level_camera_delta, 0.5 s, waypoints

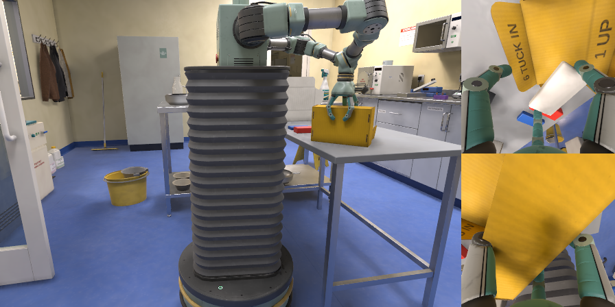R 471 152 1204, -5 100 -5, -57 -7 -82, 46, tips 0 -36 147, 23 16 147, -23 16 147. L 566 150 1398, 0 100 0, -25 0 -97, 115, tips 0 72 147, 49 -28 147, -58 -35 146. Base. Camera 1071, 0 25 97, 100 1 0

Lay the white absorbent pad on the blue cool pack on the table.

R500501500500500500497t500501500i499497499m500498500 L446499575500448500484t501492502i499500500m507508501
